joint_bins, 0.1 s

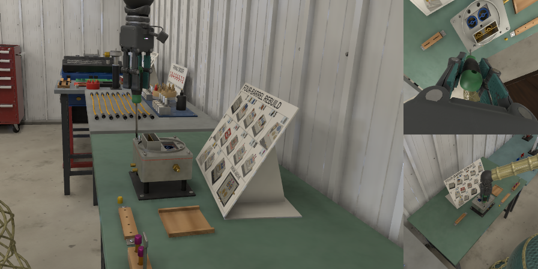R joints 141 8 55 106 -41 -62 85, 594 132 272, -1 -1 -100, -27 -96 1, 31. Torso joints 587. Base. Camera 1010 -857 413, -21 94 -26, 97 24 6

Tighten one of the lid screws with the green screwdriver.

133 124 122 128 136 133 155 0 128 128 128 128
